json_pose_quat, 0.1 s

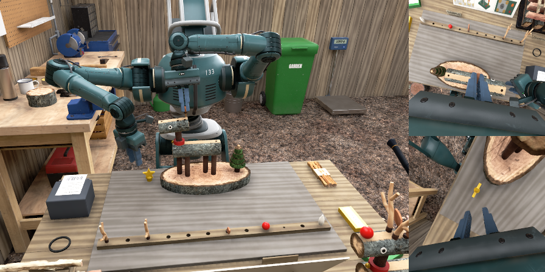R 373 -235 970, -10 11 -99, 73 69 0, 26. L 396 -58 1169, 41 6 -91, -1 -100 -7, 4. Base. Camera 1350 -120 1556, -88 12 -46, 13 99 1
{"right": {"position": [0.373, -0.235, 0.970], "rotation": [0.069, -0.394, -0.916, -0.030], "gripper": 0.026}, "left": {"position": [0.396, -0.058, 1.169], "rotation": [0.032, -0.977, 0.012, -0.211], "gripper": 0.004}, "base": [0.000, 0.000, 0.000]}

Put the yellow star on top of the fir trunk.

{"right": {"position": [0.364, -0.223, 0.964], "rotation": [0.063, -0.536, -0.841, -0.041]}, "left": {"position": [0.396, -0.058, 1.170], "gripper": 0.000}}
